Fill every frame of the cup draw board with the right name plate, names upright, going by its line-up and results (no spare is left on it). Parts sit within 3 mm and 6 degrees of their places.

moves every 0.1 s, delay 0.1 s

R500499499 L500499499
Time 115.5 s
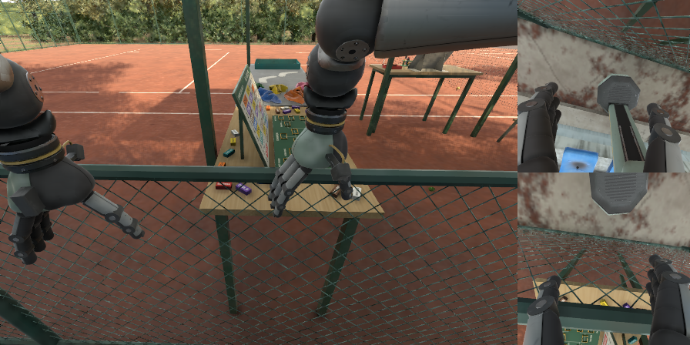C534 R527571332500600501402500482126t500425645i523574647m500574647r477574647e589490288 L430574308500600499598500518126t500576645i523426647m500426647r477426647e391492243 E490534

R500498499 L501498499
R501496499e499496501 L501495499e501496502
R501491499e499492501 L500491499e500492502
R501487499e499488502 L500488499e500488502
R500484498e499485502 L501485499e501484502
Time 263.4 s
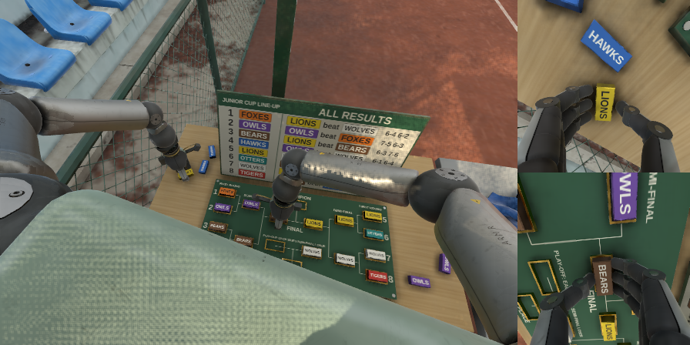C561 R519689312500600500518500598022t500480645i523518647m500519647r477519647e583590288 L426693356500600500542500409032t500526645i523476647m500476647r477477647e389571314 E520560

R500500498i500501500m500501500r500501500 Lt500494500i500505500m500506500r500506500
Rt500500499i500501500m500501500r500501500 L501499499t500495500i500505500m500505500
Rt500498500i500503500m500503500r500503500 Lt500493498i500503499m500503499r500503499
Rt500494500i500507500m500507500r500507500 Lt500481492i500508497m500509496r500509496
R501497499t500493500i500507499 L501497499t500473486i500513494m500514494r500513494
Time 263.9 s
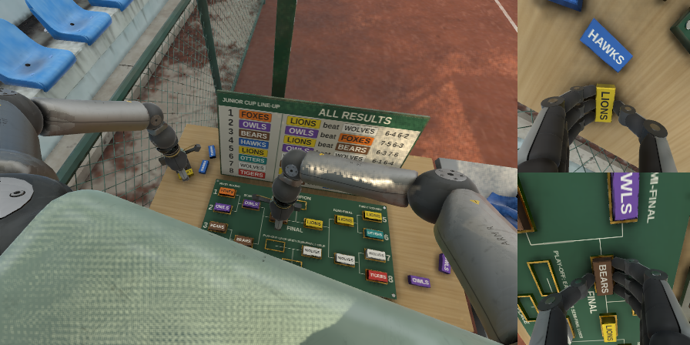C561 R519690312500600500518500598026t500477644i523521647m500521647r477522647e583590288 L426693356500600500542500409023t500521645i523481647m500481647r477481647e389571314 E520560

R501485499t500495501i500504500m500504500r500504500 L500484499t500476489i500512496m500512496r500512496
R503473498500499500500r500501500e506485506 L502472499500502500500i500512496m500513496r500513496
R516475494500495500500e517483503 L509473496500510500500t500476489i500513495m500514495
R532485490500491500500 L517481492500519501500i500514495r500514495
R549492486500487500500 L528484490500529501500
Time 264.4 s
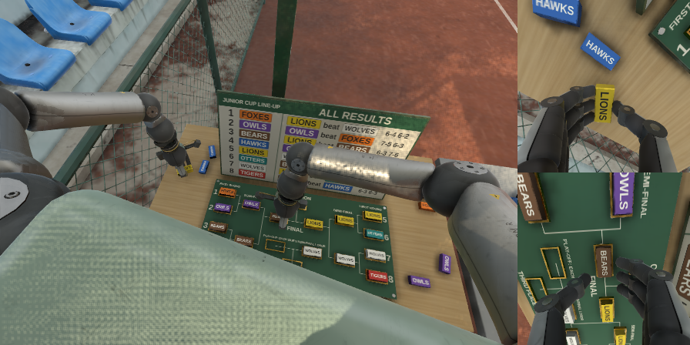C561 R524681311500600500513500599037t500472645i523526647m500526647r477527647e587585289 L429684356500600500533500405020t500519644i523481646m500481647r477482647e387567313 E520560

R560495483500484500500 L536486489500535500500e512498512
R564498481500483500500 L539491488500538500500e516499515
R564499481500482500500 L540496487500538500500e520502517
R564499481500482500500 L540499486500538500500
R562499481500483500500e543481462 L539499487500538500500
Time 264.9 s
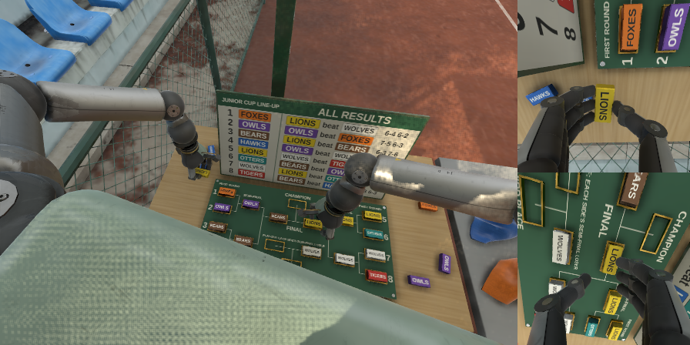C561 R560679302500600500479500598037t500472645i523526647m500526647r477527647e619576271 L450679349500600500460500409020t500519644i523481646m500482647r477482646e394567321 E520560

R562499481500483500500 L539499487500538500500
R562500482500483500500 L539499487500537500500
R563500482500482500500 L540499488500537500500
R565500481500482500500e525481457 L541499487500538500500
R564500481500482500500 L540499487500538500500
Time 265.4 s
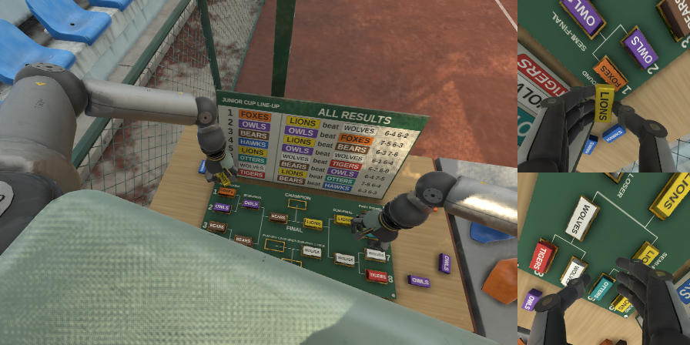C561 R591679293500600500451500587037t500472645i523526647m500526647r477527647e635569252 L469679344500600500413500451020t500519644i523481646m500482647r477482646e406569328 E520560

R564499482500482500500 L540499487500539500500e539500516
R561499482500482500500 L538499488500537500500t500477490i500513496
R563499482500482500500 L539499488500538500500
R562499482501483500500 L538500487500538500500
R560499483501483499500 L539499487500538500500
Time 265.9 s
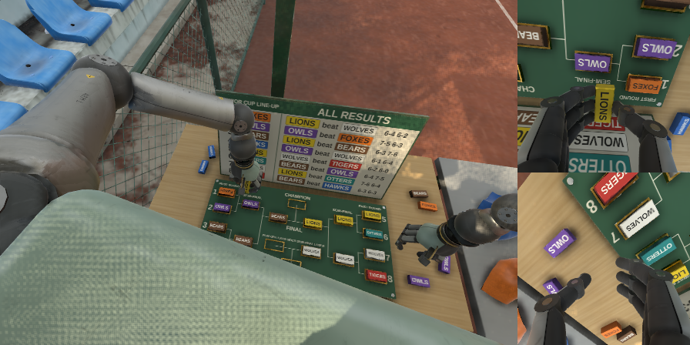C561 R629679283499600500423499564037t500472645i523526647m500526647r477527647e644560227 L493680337500600500404500529020t500519644i523481646m500482647r477482646e429570337 E520560

R554502484500484499500e502494489 L539499487500538500500e545497507
R544505487500487499500e501496498 L538499488500537500500
R534506491500490499500 L538499489500537500500
R525506492500492500500 L538500487500538500500
R516505494500494500500 L538500488500538500500
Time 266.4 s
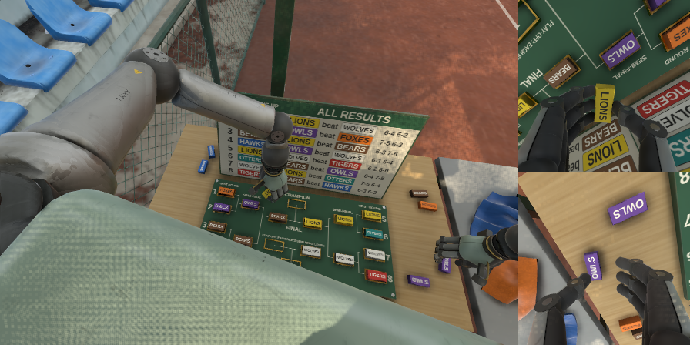C561 R652682277499600500411499545037t500472645i523526647m500526647r477527647e644558223 L515679331500600500448500585020t500519644i523481646m500482647r477482646e453568339 E520560

R510504495500496499500 L537501488500537500500
R504502498 L534503489500534499500e540495493
R501500499 L528505490500529499500
L520505493500522500500
L514505495500516500500
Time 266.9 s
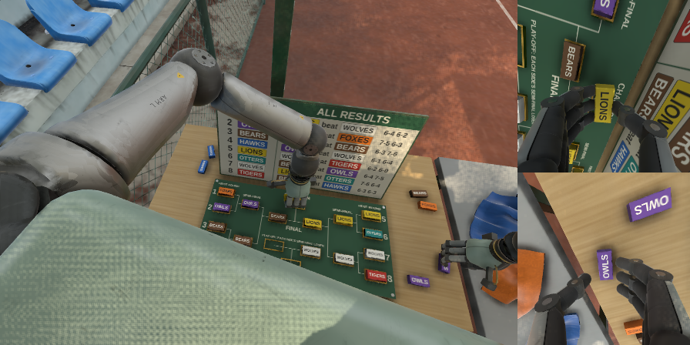C561 R655684276500600500409500542037t500472645i523526647m500526647r477527647e644558224 L531681326500600500500500600020t500519644i523481646m500482647r477482646e469567337 E520560

L509503496500511499500
L505502497501507499500
L502501499501504500500
hold
hold
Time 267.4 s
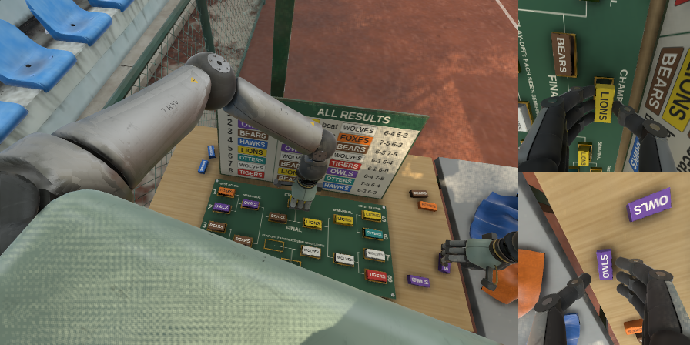C561 R655683276500600500409500542037t500472645i523526647m500526647r477527647e644558224 L536683325500600500516500599020t500519644i523481646m500482647r477482646e476568334 E520560

L499499499
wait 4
R497499500 L497499500
hold
hold
R498498499
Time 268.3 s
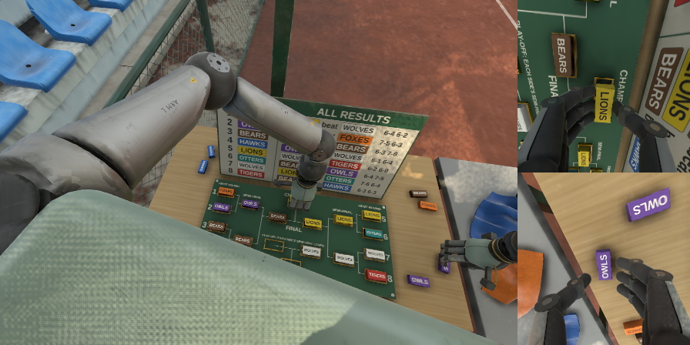C561 R655683276500600500409500542037t500472645i523526647m500526647r477527647e644558224 L535683325500600500516500599020t500519644i523481646m500482646r477482646e476567334 E520560

hold
R499499499 L499500499
R497506499500499500500 L500506499498501500500
R495514498 L500512498496502500500
R496517498 L499513499
R498515499t500502500i500498500m500498500r500498500 L499511500499501500500t500482493i500511496m500511496r500511496
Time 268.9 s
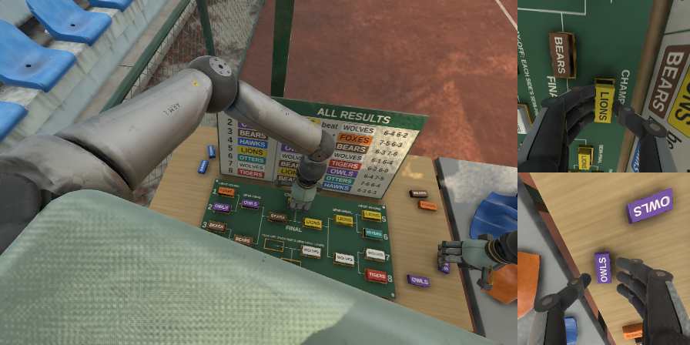C561 R654688276500600500409500541037t500472645i523526647m500526647r477527647e643561226 L536687325499600497518503598020t500519644i523481646m500482647r477482646e477570333 E520560

R499510499t500506500i500494500m500495500r500495500 L499507499t500493498i500504499m500504499r500504499
R499506499m500494500r500494500 L498505499t500501500i500499500m500499500r500499500
Rt500506500i500494500m500495500r500494500
R499500499t500506500i500494500m500494500r500494500 Li500499500m500499500r500499500
Rt500503500i500498500m500498500r500498500 Lt500500499i500499500m500499500r500499500
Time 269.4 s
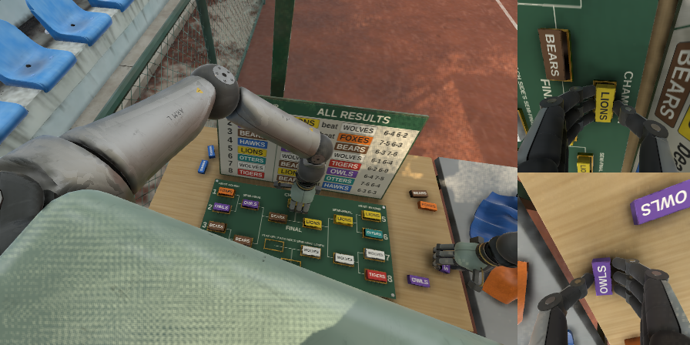C561 R654692276500600500409500541026t500477645i523520647m500521647r477521647e642563228 L536690325499600496519504598024t500522645i523480646m500480647r477480647e477572333 E520560

Rt500512496i500494498m500494498r500494498 Lt500502500i500497500m500497500r500497500
R499499500t500522490i500489496m500489496r500489496 L499500499t500506500i500494500m500493500r500493500
R499497500t500526487i500486495m500487495r500487495 L499498499t500507500i500494500m500493500
R499485499t500523489i500488495m500488496 L499486499t500505500i500496500m500496500r500496500
R497472499500499500500i500486495m500487496r500487496 L497473499t500501500i500499500m500499500r500499500
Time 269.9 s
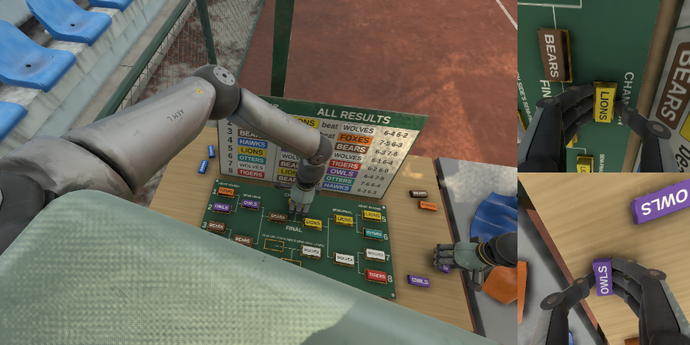C561 R654691276500600500409500541020t500481644i523519647m500519646r477519646e643562226 L536689325499600496519504598035t500527645i523474646m500474647r477474647e477571333 E520560

R485471500500494500500t500522490 L484474499t500503500i500497500m500498500r500497500
R471475502500488500500r500486495 L469482498t500506500i500494500m500494500r500494500
R453482505500482500500 L452490499t500510500i500491500m500491500r500491500e463489513
R440488507500478500500 L440495501500500500500t500512500i500489500m500489500r500489500e452487513
R433494506500476500500 L434498504t500510500i500490500m500490500r500490500
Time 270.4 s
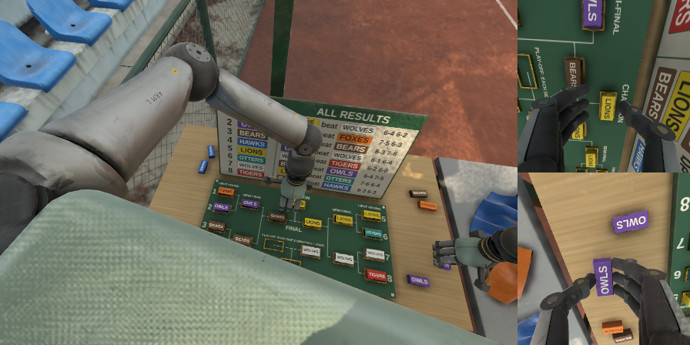C561 R639680278500600500402500521020t500481644i523519647m500519647r477519647e644557223 L520680324499600497519503598048t500533645i523468647m500468647r477468647e459563340 E520560

R433498506500476500500e497502526 L434499505t500507500
R435499506500476500500 L437499509501500500500
R434499506500476500500 L437500513m500499500e437498495
R435500505499476501500 L439500517e437499490
R434499506500476501500 L440499521e440499485
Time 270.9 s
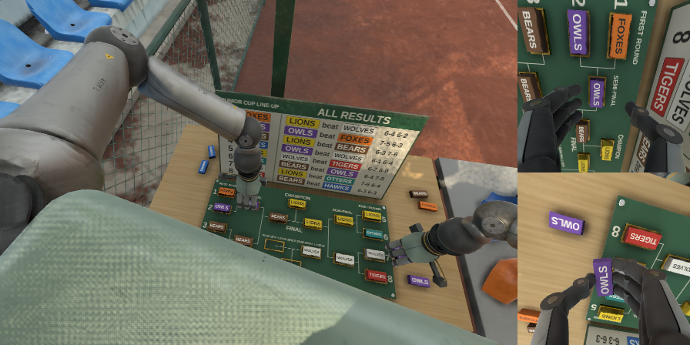C561 R607679280501600500402501480020t500481644i523518647m500519647r477519647e642559235 L489679328500600498518502598064t500541645i523460647m500460647r477460647e432560340 E520560

R433499505500476501500 L442499527501500500500e444500481
R433500505500476500500 L443500533e453497481
R435499506500476500500 L449500539e466492485
R436499506500476501500 L455499543501500500500e474498486
R435500506500476501500 L462501541e484504490
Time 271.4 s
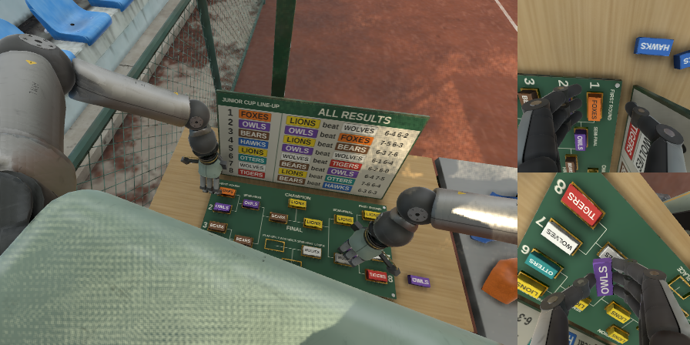C561 R568679284500600500424500435020t500481644i523519647m500519647r477519647e626567268 L457679347500600499519501598064t500542645i523460647m500460647r477460647e402558328 E520560

R435500506500476500500 L471504536e496503497
R436499506500476500500 L481506529
R435499505500476500500 L487507523
R443501504501479500500 L493506515501500500500
R453504503501482501500 L496503509
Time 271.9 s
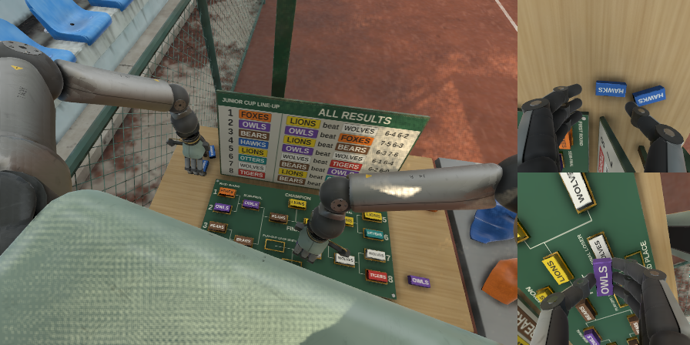C561 R533679287500600500461500408020t500481644i523518647m500519647r477519647e595574290 L444683363500600499519501598064t500542645i523460647m500460647r477460647e403560328 E520560

R464506502500486501500e463505514 L498501503
R473506501500490500500 L501500500
R482505501501493500500t500521491m500487495 L501499500
R489504500500495501500
R494502500500497501500
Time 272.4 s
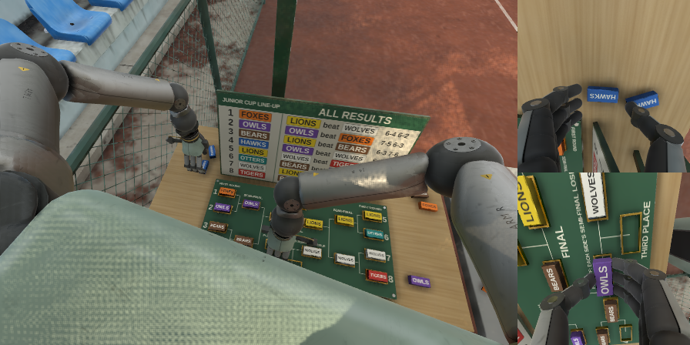C561 R517682288501600500480500402020t500481644i523518647m500519647r477519647e582576294 L443684366500600500519500598064t500542645i523460647m500460647r477460647e403561328 E520560

R498501499
hold
hold
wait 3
R502500499 L502499498
hold
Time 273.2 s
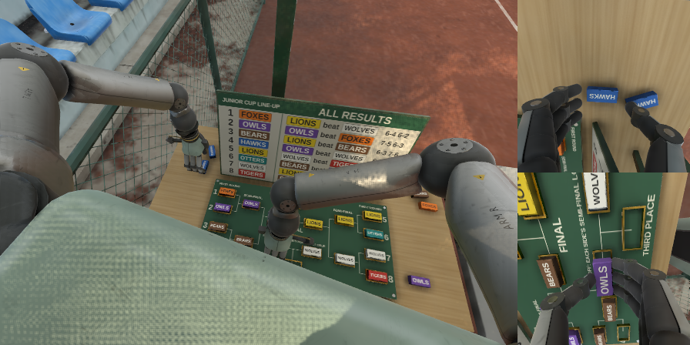C561 R515683289500600500483500401020t500481644i523518647m500518646r477519646e580577294 L443684366500600500519500598064t500542645i523460647m500460647r477460647e403561328 E520560

hold
R501499498
hold
hold
R500505499498500499500 L501506497
R500511499497500499500 L501515496500499500500
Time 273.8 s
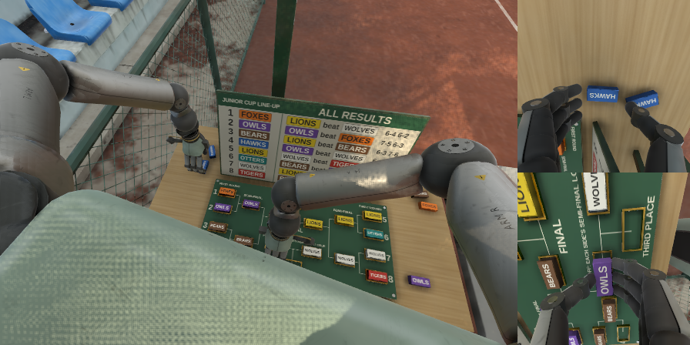C561 R516683288500600500483500401020t500481644i523518647m500518646r477519646e581577294 L443684366500600500519500598064t500542645i523460647m500460647r477460647e403561328 E520560

R500512499497500500500 L501518496
R501510500t500518493i500488496m500489496r500489496 L500516497t500499500i500501500m500501500r500501500
R501507499t500508498i500495499m500495499r500495499 L500511499t500495500i500505500m500504500r500504500
R501505498t500499500i500501500m500501500r500501500 L501507499m500505500r500505500
R500503498 Lt500495500i500505500m500505500r500505500
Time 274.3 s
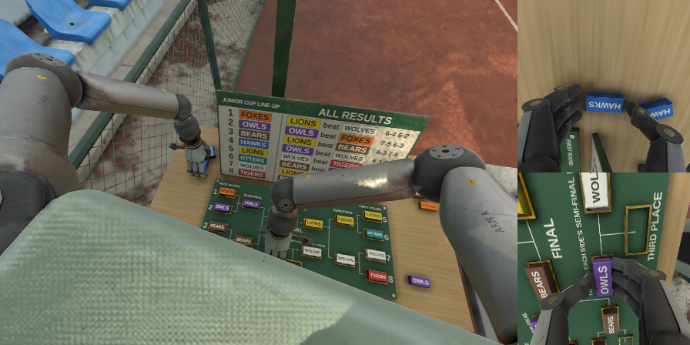C561 R516689288501600496483496402021t500480645i523519647m500519647r477519647e579581293 L444693365500600500518500598061t500540645i523462647m500461647r477461647e407566329 E520560

Ri500501500m500501500r500501500 Lt500495500i500505500m500505500r500505500
Rt500500499i500501500m500501500r500501500 Li500502500m500502500r500502500
Rt500498500i500502500m500502500r500502500 L500499499t500483497i500508499m500509499r500508499
Rt500494500i500506500m500506500r500506500 Lt500472492i500513498m500516497r500514497
R501498499t500493500 L500498498t500472491i500513497m500517496
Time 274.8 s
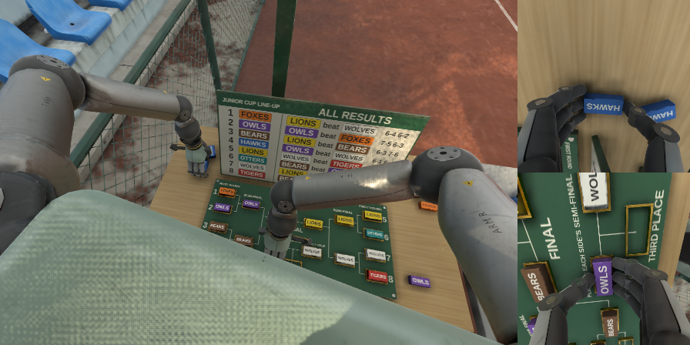C561 R516690288501600496483496402025t500478645i523521647m500521647r477521647e579581293 L444693365500600500518500598054t500536645i523467646m500464647r477466647e407566329 E520560

R501487499t500495500m500504500r500504500 L500487498t500478494i500511498m500520497r500510498
R502474499t500498500 L501473498t500489498i500503500m500521498r500502500
R512475496 L503470488500493500500t500496500i500497501m500519498r500497501
R526484492 L506475474500484500500t500499500i500494501m500518498r500494501e486488494
R542490488 L510482458500475501500t500499500i500493501m500515498r500494501
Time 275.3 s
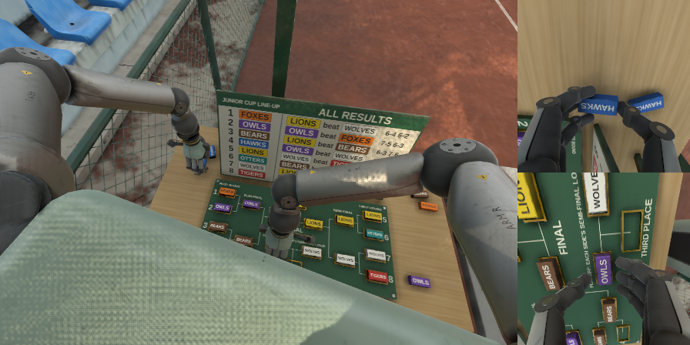C561 R518682288500600496483496402036t500472645i523526647m500526647r477526647e582576294 L444685363500600500514500599053t500528644i523479645m500458648r477479645e402562327 E520560

R554494486501500500500e549486483 L513488445500468501500t500499500m500513499r500495501
R559498485e553485477 L515494438500465500500t500499500i500496501m500511499r500496501
R560499484e554486470 L515497436500464500500i500497501r500497501
R558499485e552486465 L513499438500465500500t500498500m500509499
R559500485501500500500e552489456 L513500437500464499500r500498500
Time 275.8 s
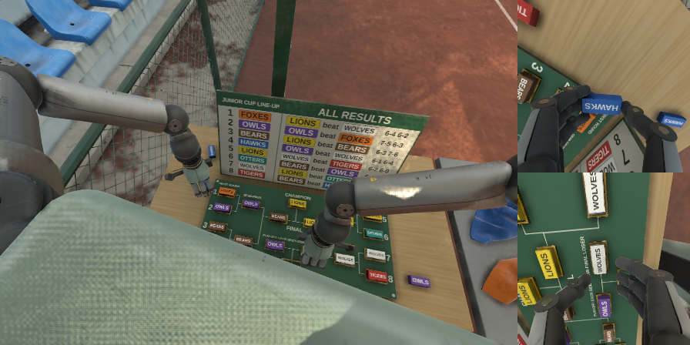C561 R545679282500600497483497401036t500472645i523526647m500526647r477526647e608569284 L451679335500600500457499590054t500534645i523472646m500462647r477472646e393562321 E520560

R559500485e552494445 L514500436500464499500i500499500m500508499
R558500485e547496439 L514500438500465500500t500497499i500499500
R559500485501501500500e540496434 L513502444499468500500m500507499
R561500485 L511504450499472500500
R558500485 L508506462500479500500t500495499m500509499r500501500
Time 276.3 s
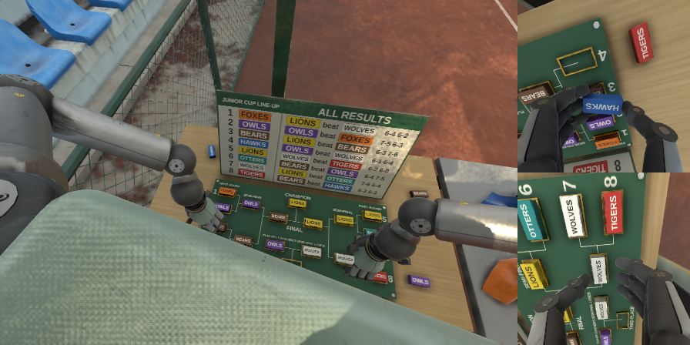C561 R578679275500600498482498402036t500472645i523526647m500526647r477526647e635565253 L458680302500600500411500546054t500535645i523470646m500463647r477470646e396570321 E520560

R558499486501500500500e518489440 L506507472500483500500t500493499i500502500m500510499r500502500
R558499486e513491441 L503506481500488499500t500492499m500511499
R558500485e507491452 L502505487500493499500m500510499r500502500
R551502486501500500500e504490463 L501503493500496500500t500493499m500509499r500501500
R544504489 L500501497t500495499i500499500m500508499r500499500
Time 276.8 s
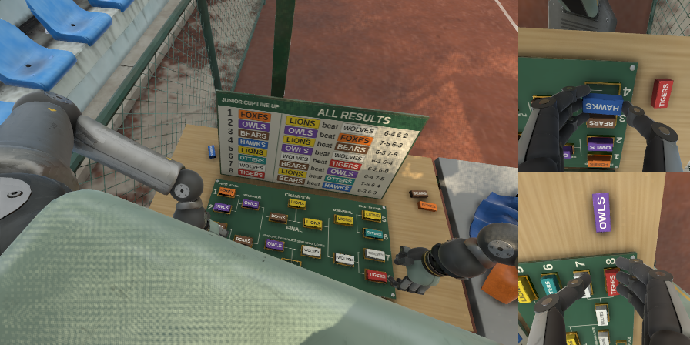C561 R610679267500600499482499402036t500472645i523526647m500526647r477526647e644559222 L461683288500600500402500519054t500534645i523472646m500463647r477471646e400579321 E520560

R534507492 Lt500496499
R524508494 L499500500m500507499
R516506495 Lt500497499i500499500r500499500
R510503496
R504502498 Lt500495499m500508499
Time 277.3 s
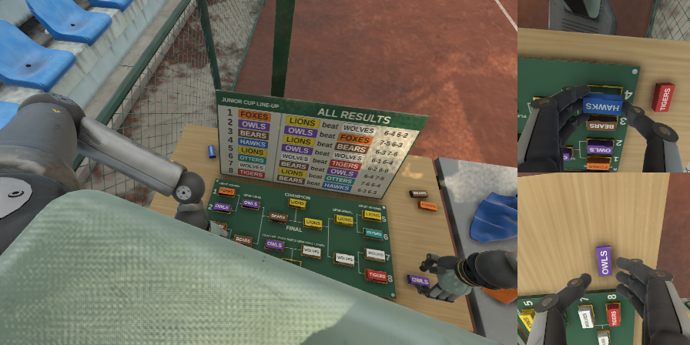C561 R628683263499600500482499402036t500472645i523526647m500526647r477526647e645557213 L461683287500600500401500517054t500535645i523471646m500463647r477471646e401580322 E520560

R502501499 Lt500493499i500501500m500510499r500501500
Lt500491499i500502500r500502500
hold
Lt500493499i500501500m500509499r500501500
Lt500495499i500499500m500509499
L499500499500499500500t500496500m500508499r500499500
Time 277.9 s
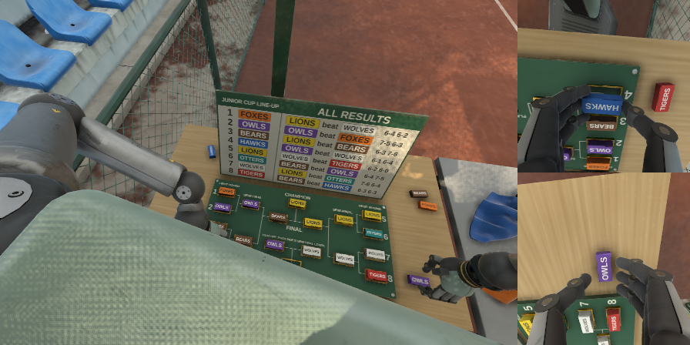C561 R629684263500600500482499402036t500472645i523526647m500526647r477526647e645558213 L461683287500600500401500517053t500534645i523472646m500463647r477472646e401580322 E520560

Lt500497500i500498500r500498500
hold
R498499500 Lm500507499
hold
R498499499 Lt500495499m500508499
